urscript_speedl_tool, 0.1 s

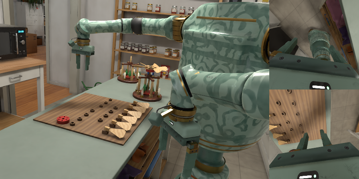R -255 282 1193, 0 100 1, -95 0 30, 41. L 138 344 512, 1 100 0, -38 0 92, 110. Base. Camera 504, 3 30 95, 100 -10 0

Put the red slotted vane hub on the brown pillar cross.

speedl(in_tool([0.000, 0.000, 0.000, 0.00, 0.00, 0.00]), a=5) # right
rq_move(160) # right
speedl(in_tool([0.000, 0.000, 0.000, 0.00, 0.00, 0.00]), a=5) # left
rq_move(0) # left
set_base([0.024, 0.027, 0.00])
